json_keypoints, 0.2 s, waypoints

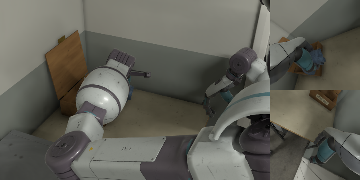R 326 -509 862, -30 -2 -95, 95 5 -30, 59, tips 21 18 153, 30 98 154, 6 98 155. L 681 -306 950, 14 -2 -99, -54 84 -9, 31, tips 21 -31 154, 30 -77 155, 6 -88 154. Base. Camera 8 703 1772, 43 -71 -55, -85 -52 1
{"right": {"points": [361.8, -506.1, 976.9, 288.1, -510.7, 874.4, 363.7, -506.6, 850.5], "thumb": [21.4, 18.1, 153.3], "index": [29.6, 97.9, 154.3], "middle": [5.9, 97.9, 154.9]}, "left": {"points": [663.7, -304.1, 1068.7, 667.2, -284.6, 947.6, 694.7, -327.5, 952.3], "thumb": [21.2, -31.1, 153.5], "index": [29.9, -77.0, 154.6], "middle": [5.7, -88.3, 154.4]}, "base": [0.0, 0.0, 0.000]}

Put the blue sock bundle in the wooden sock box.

{"right": {"points": [361.9, -506.5, 976.9, 288.1, -511.0, 874.4, 363.9, -506.8, 850.5], "thumb": [21.5, 17.9, 153.6], "middle": [5.9, 97.5, 154.9]}, "left": {"points": [709.8, -317.7, 1066.1, 715.6, -299.5, 945.1, 747.8, -335.8, 951.1], "thumb": [21.7, -32.4, 153.3], "index": [29.8, -75.5, 154.2], "middle": [5.8, -88.2, 154.3]}}
